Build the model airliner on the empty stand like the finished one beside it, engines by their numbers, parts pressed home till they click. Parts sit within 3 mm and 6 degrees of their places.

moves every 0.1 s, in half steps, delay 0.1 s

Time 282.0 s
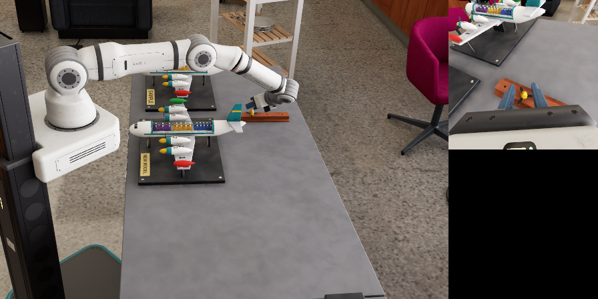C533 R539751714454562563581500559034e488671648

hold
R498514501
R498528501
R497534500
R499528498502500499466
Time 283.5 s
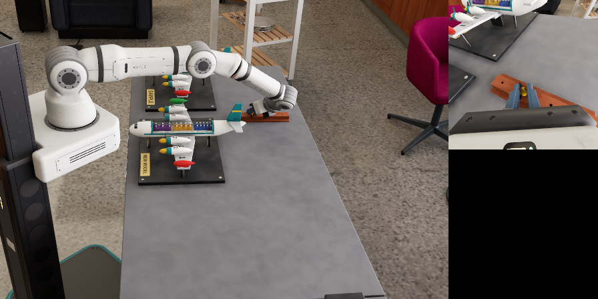C533 R538757714454562564581500559015e488676648

R445422475481496511500
R416424459469494515500
R395436443460492516500
R385448430453490514500
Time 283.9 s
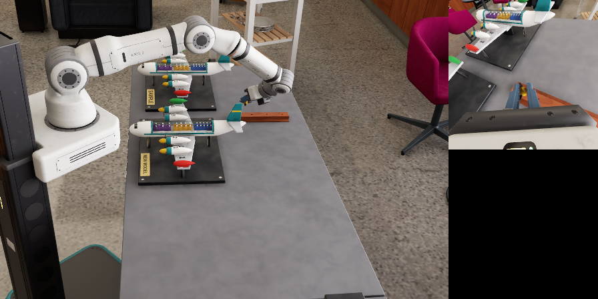C533 R529742709449566555580511559015e485653649

R384458421451490511500
R385466412449488507500
R388474406446484504500
R396478400444482498500
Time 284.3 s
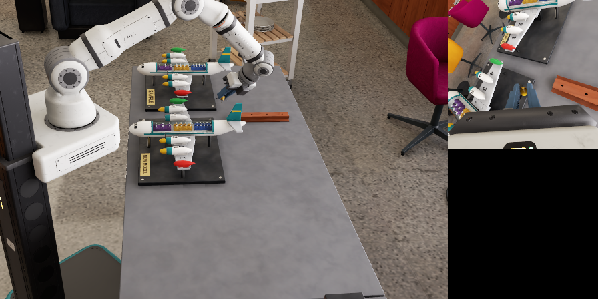C533 R506734694442576529575536556015e475628649

R403480395444480494500
R412482391443478489500
R422484391446476487500
R434486395448472483500
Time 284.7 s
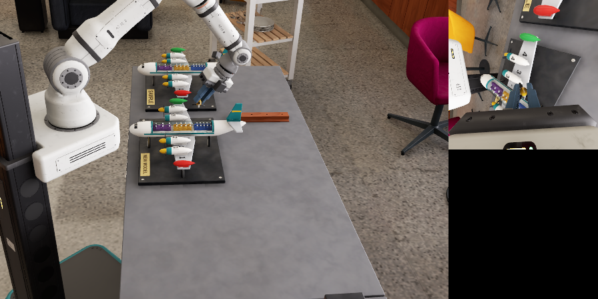C533 R486730673444582491570553548015e464612650

R445488399452470481500
R456488408456466477500
R467490416460462475500
R476490429464458474500
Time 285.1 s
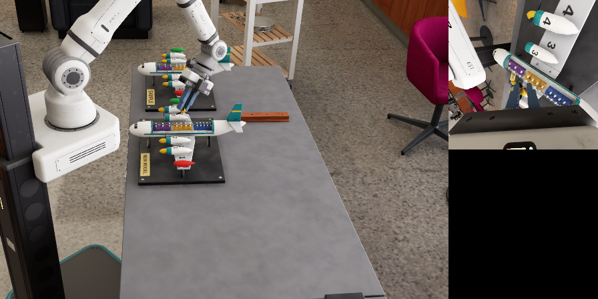C533 R474727653460580454569559543015e453603652

R484492443470456472500
R492494461477452472500
R497496475483450473500
R499496496488446477500
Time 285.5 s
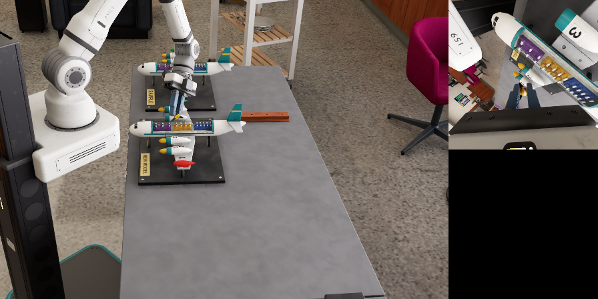C533 R470726641493572431566556551015e444599656

R499496513494444477500
R494498533500444480500
R489502550506442484500
R481508566506440488500
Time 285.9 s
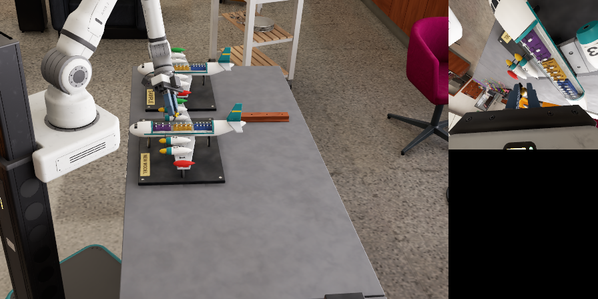C533 R470725643531566432550549571015e434597663

R470516578507438493500
R454528587509438499500
R441544586505438504500
R441562565496448508500
